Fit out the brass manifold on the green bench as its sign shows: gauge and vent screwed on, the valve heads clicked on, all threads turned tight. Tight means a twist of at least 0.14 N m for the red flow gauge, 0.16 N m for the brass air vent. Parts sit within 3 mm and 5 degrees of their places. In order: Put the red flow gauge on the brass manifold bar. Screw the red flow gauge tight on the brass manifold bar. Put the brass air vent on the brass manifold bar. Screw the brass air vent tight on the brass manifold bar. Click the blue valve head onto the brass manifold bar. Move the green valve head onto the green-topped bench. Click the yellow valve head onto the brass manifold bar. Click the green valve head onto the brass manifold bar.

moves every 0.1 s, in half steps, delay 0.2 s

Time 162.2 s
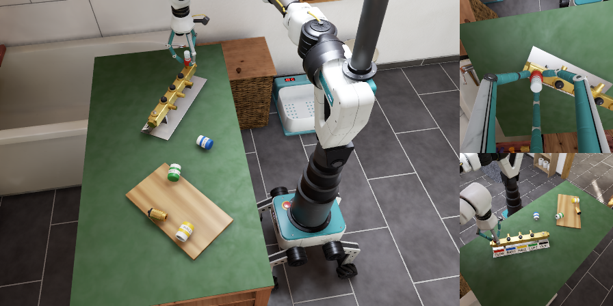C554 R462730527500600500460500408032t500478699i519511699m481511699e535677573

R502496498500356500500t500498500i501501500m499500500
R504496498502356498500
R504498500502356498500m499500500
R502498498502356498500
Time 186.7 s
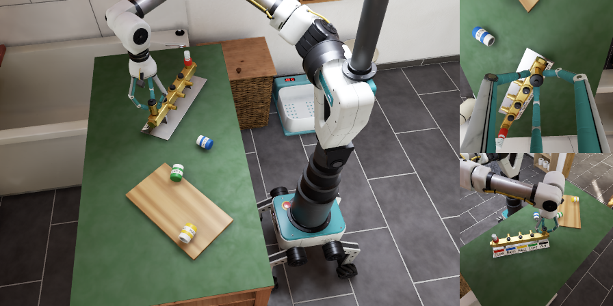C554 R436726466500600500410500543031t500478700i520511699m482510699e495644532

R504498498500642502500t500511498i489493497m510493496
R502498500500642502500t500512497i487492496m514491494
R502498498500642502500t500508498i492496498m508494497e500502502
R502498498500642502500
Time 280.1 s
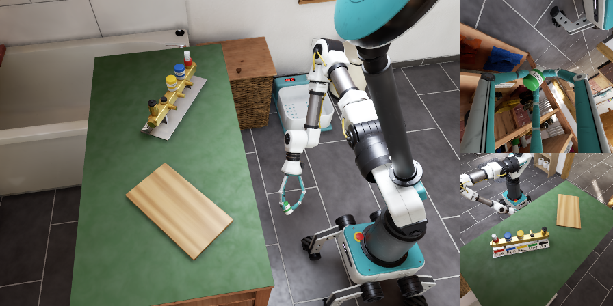C554 R560847430490571430531436430035t500475699i520510699m479512699e598730534

R504444500e506450499
R502448500t499520494i481488493m524481489e504454500
R502448500e506454499
R502450500e506456499
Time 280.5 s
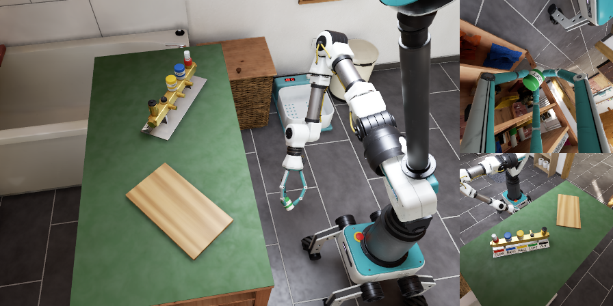C554 R560838430490571430531436430035t500475699i520510699m479512699e600721534

R502454500e504460500
R502450500e506454499
R502450500e504454500
R502446500e506450499
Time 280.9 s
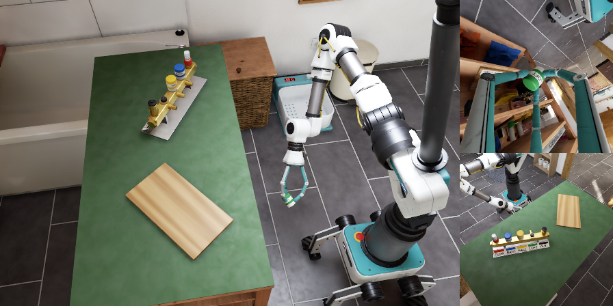C554 R560831430490571430531436430035t500475699i520510699m479512699e601714534

R502446498e506452499
R504446498e506452499
R502448500t499520494i482488493m524480489e504452498
R502448500e504450498
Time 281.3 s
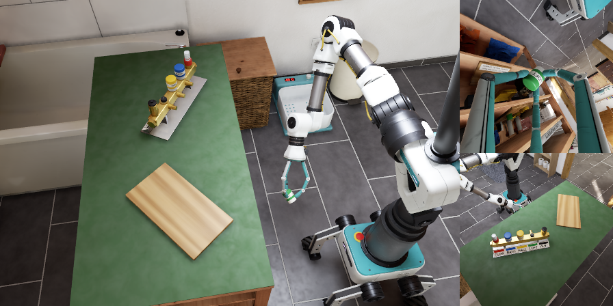C554 R560822430490571430531436430035t500475699i520510699m479512699e602705533

R502450500e504452498
R502454500e504456498
R502458500e504460498
R502462498e502466500
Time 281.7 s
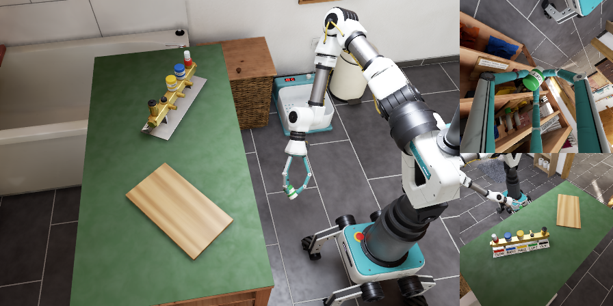C554 R560814430490571430531436430035t500475699i520510699m479511699e602697533

R502458498e502462498
R502452498t499521494i483488493e504454498
R504452498e502454498
R502452500e502454496
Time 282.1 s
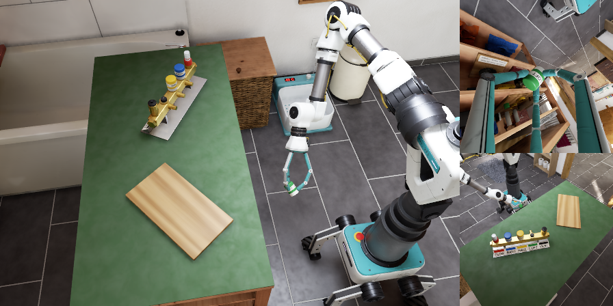C554 R560808430490571430531436430035t500475699i520510699m479511699e603691532

R502450500e504452496
R502452500e502452498
R504448498500500498500e502452496
R504448498e502450496
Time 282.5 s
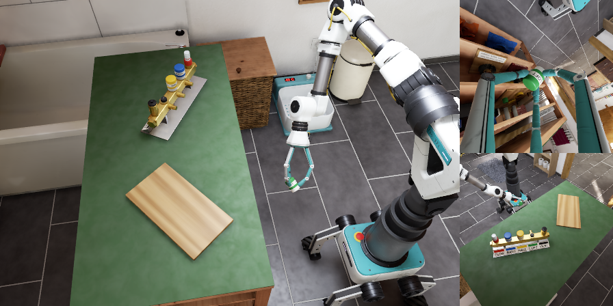C554 R561800430490571430531436430035t500475699i520510699m479511699e603683532

R504452500t499521494i484489494e502454496
R502462500e500462498
R502472498e500472498
Re500486500
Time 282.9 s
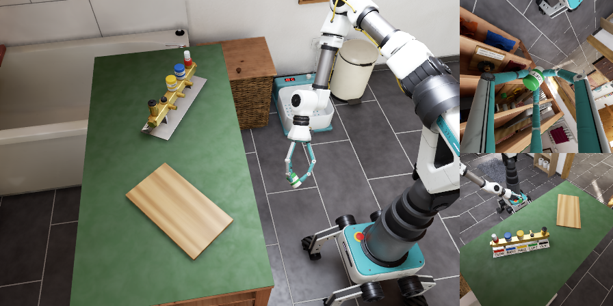C554 R561793430491571430531435430035t500475699i520510699m479511699e604674531

R502492500502502500500
hold
Rt499521494
R502496498500500500500t499521494
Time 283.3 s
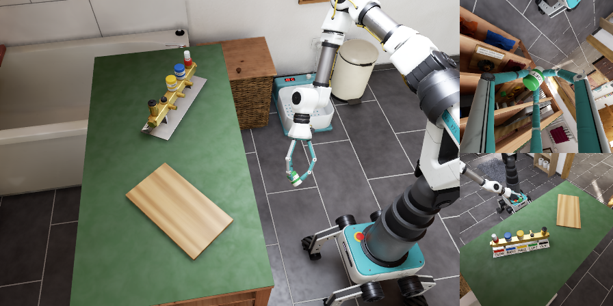C554 R561790430491571430530435430036t500475699i520510699m479512699e603671531

Rt499521494m523479489
Rt499521494
R502492498t499521494i485489494
R502480498
R500458498
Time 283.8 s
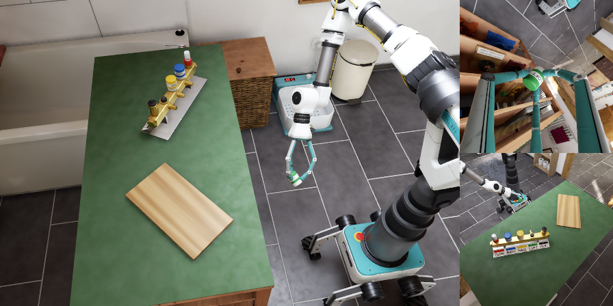C554 R561790430491571430530435430036t500475699i520510699m479511699e603671531

R498426500e518440500
R496398500e524414495
R490372505e529388487
R487358507
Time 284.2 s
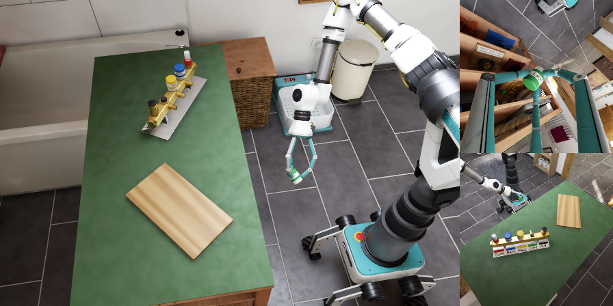C554 R561784430490571430530435430036t500475699i520510699m479511699e604666530

R477348512502498504500
R469346515505498508500
R460346518505498512500
R450352521508498515500
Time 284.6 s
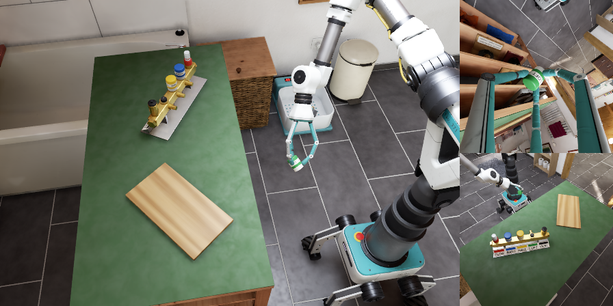C554 R558763432490571431530436430036t500475699i520510699m479511699e609645527

R440358526510498517500
R433366531512498519500
R423374536512496521500
R416382539515496525500
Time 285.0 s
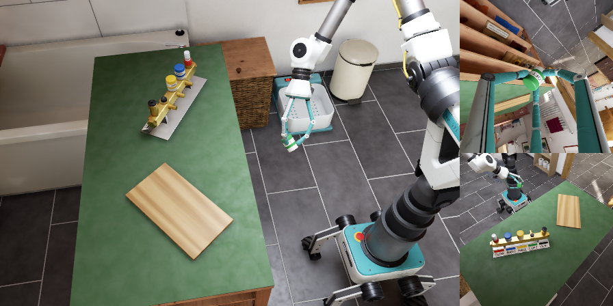C554 R550738436486574434536442427036t500475699i520510699m479511699e618624519

R406394542517496526500e518468476
R398404545519496528500e504484485
R392418548519494528500e488502497
R387428552521494528500e476506497
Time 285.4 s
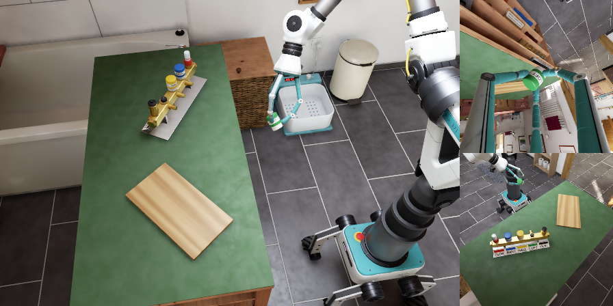C554 R535719443477577440544453424036t500475699i520510699m479511699e624613511

R383442553523494528500
R381452553525494528500
R377464553525494530500e443522498
R375474553525494530500e438530501
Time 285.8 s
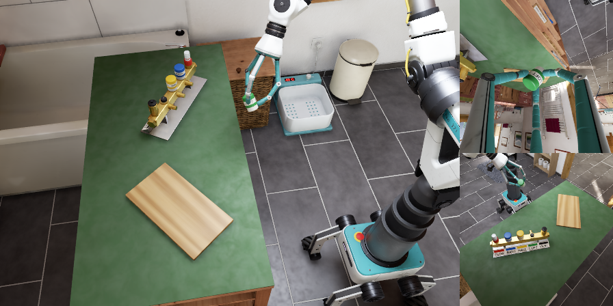C554 R516707452467579448553470421036t500475699i520510699m479511699e621612509

R373488554527494527500t499521494i486490495m522478489e429534497
R373498554527494527500e424532488
R373508552529496525500e418534483
R375518549529496525500e416540481
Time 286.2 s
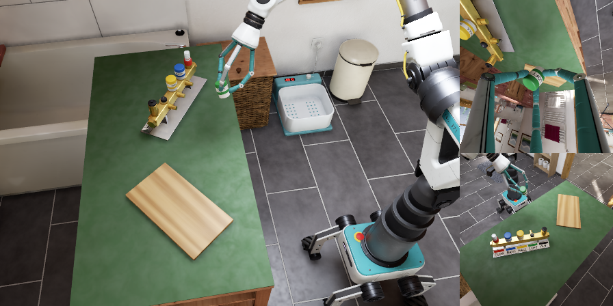C554 R497703461458580457559488420036t500475699i520510699m479511699e611615507

R374530547529496523500e411550479
R376542545527494523500e409560479
R380554543526496521500e407570480
R387562538524496518500
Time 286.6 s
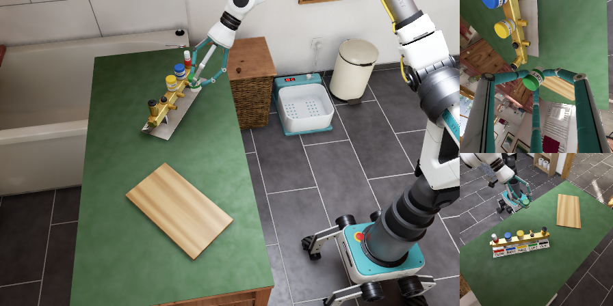C554 R472706471447579469562512422036t500475699i520510699m479511699e597620503

R405564530520498514500
R424562522513498511500
R449550513
R469534507
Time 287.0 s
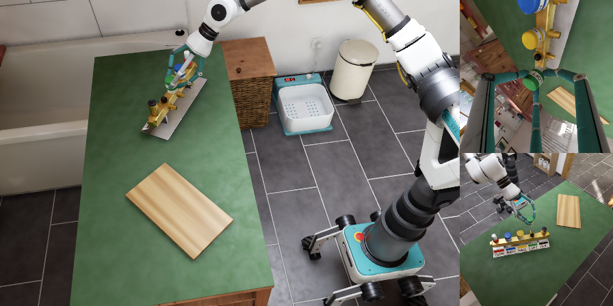C554 R452716479440577479562528427036t500475699i520510699m479511699e582631499

hold
R496504498
R502498498
hold
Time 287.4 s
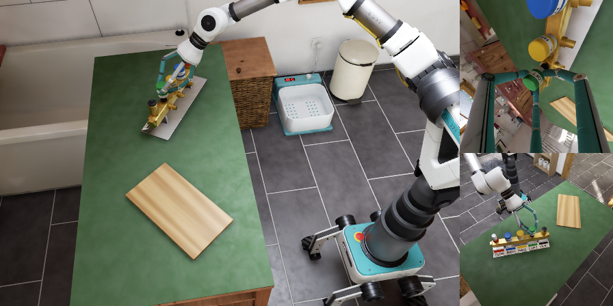C554 R444723481438576480562532428036t500475699i520510699m479511699e576638498

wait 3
R506496495
hold
R506494495
hold
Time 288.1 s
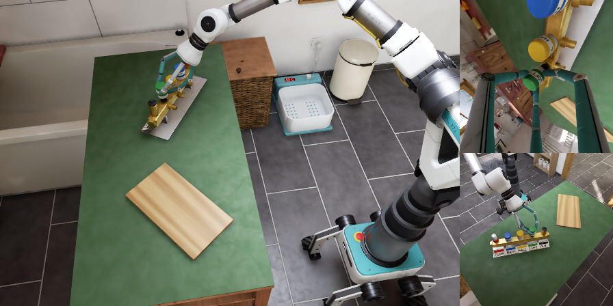C554 R444724481438576481562532428036t500475699i520510699m479511699e576639498

hold
R504496498
hold
R504498498
R502502498502500502500
R502508498502500504500
R502510498
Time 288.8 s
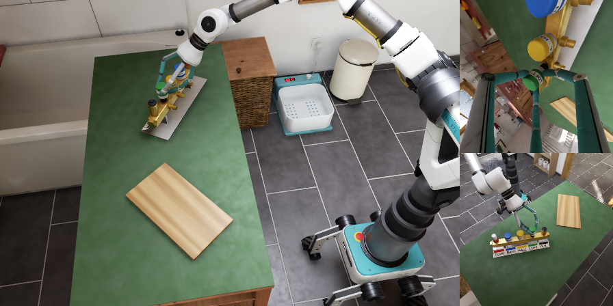C554 R444724481438576481562532428036t500475699i520510699m479511699e576638498

R504510498
R504510498
R504510498
R502510498
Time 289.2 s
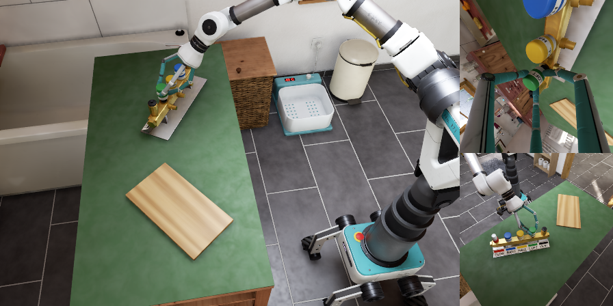C554 R444726481437575481561533428036t500475699i520510699m479511699e576639499

R502510498
R504510498
R504510498
R504512498
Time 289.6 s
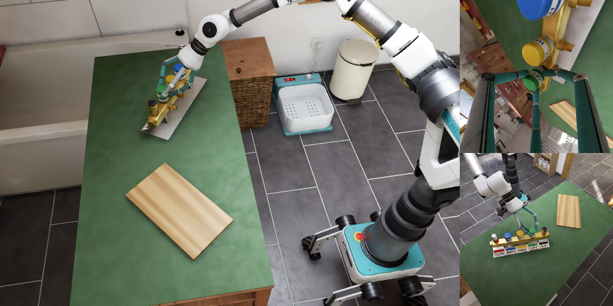C554 R444728481437575481561533428036t500475699i520510699m479511699e576640499

R504516498
R504518498
R502522498t499522494i488489496m522479490
R502524498t499522494m522480490
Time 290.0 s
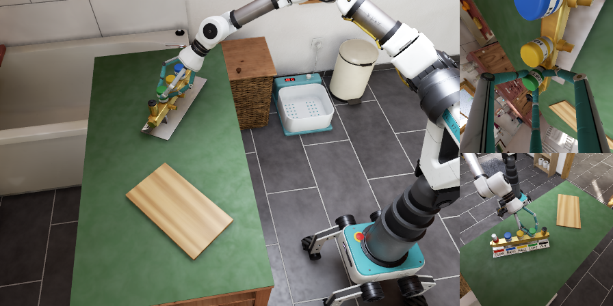C554 R444729481436575481561534428036t500474699i520510698m478510699e575641499

R502526498t499523493
R502524498500500498500t499523493
hold
Ri478490492m527489491
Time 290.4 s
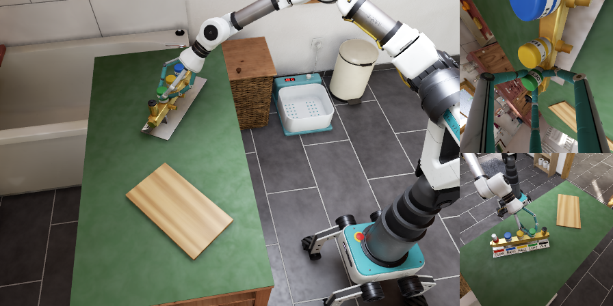C554 R444730481436575481561534428036t500473699i519509698m477509698e575642499

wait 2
R502514498t500518495i483491494m521489493
Rt500507499i493496498m508496498
R502512498t500499500i501500500m500500501
R502510498t500499500i501501500m499500500
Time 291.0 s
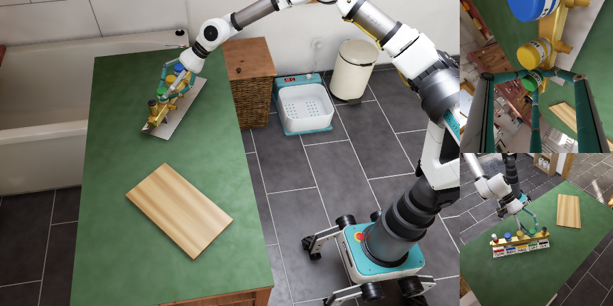C554 R444730481436575481561534428035t500474699i518509697m477510699e575643500

R504504498t500498500i503501501m499501500
R508492499t500498500i504502501
R516482500t500495500i508505502m496503500
R523472504t500493500i509506501m495505500
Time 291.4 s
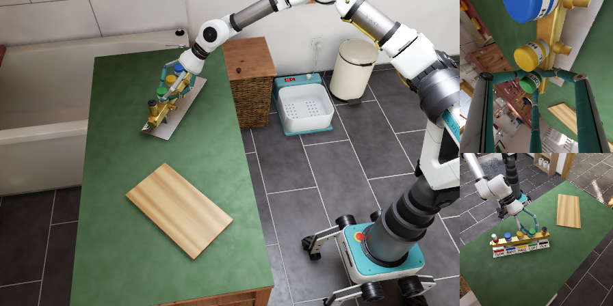C554 R444732481437575481561533428040t500471699i519510697m475511699e575643500

R533460507t500496500i508506501
R539452508m498503501
R547446509t500501501
R549440511m500501500
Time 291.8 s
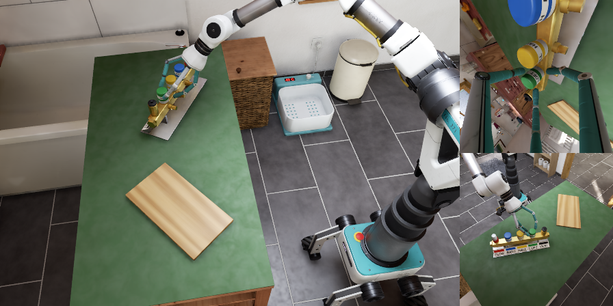C554 R447728482437575481561533428056t500465699i529516699m470516699e578640501

R547434511
R543430510
R537428508
R533428507
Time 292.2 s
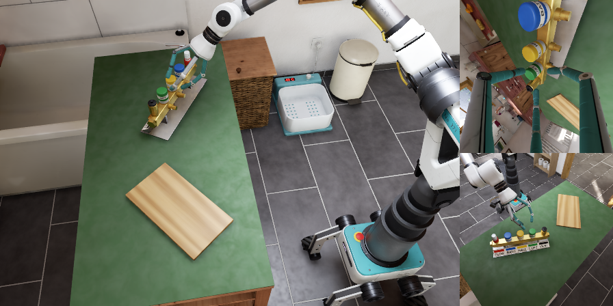C554 R455718484437575481561534428056t500466700i530517699m470517699e585632504

R527430505
R523436504
R516450502
R510464501
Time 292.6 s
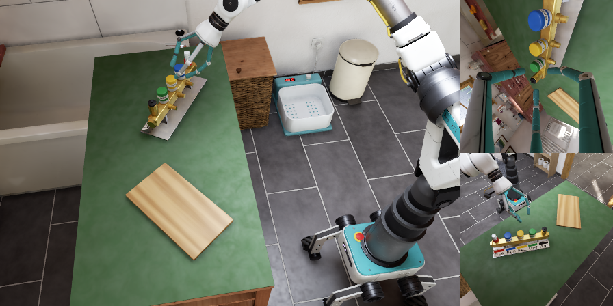C554 R460707485437575481561533428056t500466700i530517699m470517699e592625504

R506480499
hold
R504494498
hold
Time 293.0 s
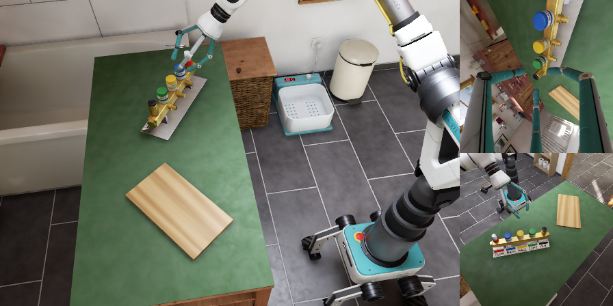C554 R461701486437575481561533428056t500466700i530517699m470517699e595622504

hold
hold
hold
hold
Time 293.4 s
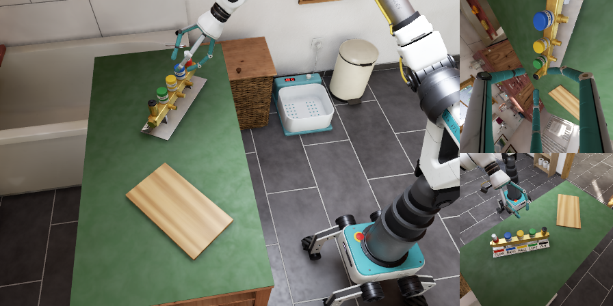C554 R461701486437575481561533428056t500466700i530517699m470517699e595621504

hold
hold
hold
hold
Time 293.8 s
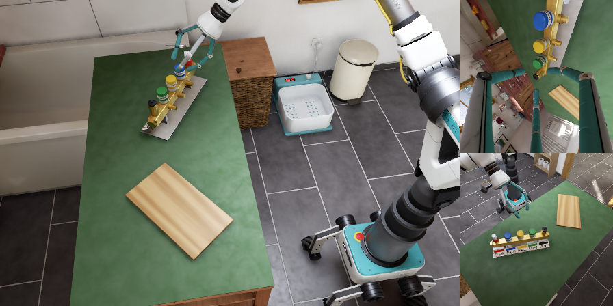C554 R461701486437575481561533428056t500466700i530517699m470517699e595621504

hold
hold
hold
hold
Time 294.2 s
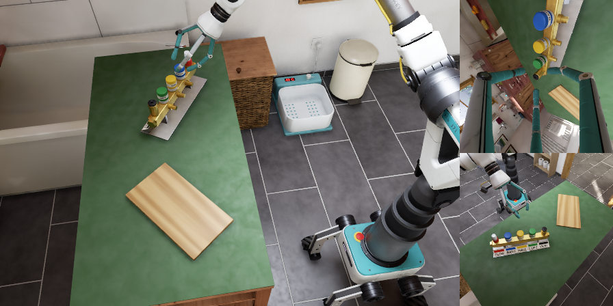C554 R461701486437575481561533428056t500466700i530517699m470517699e595621504

done
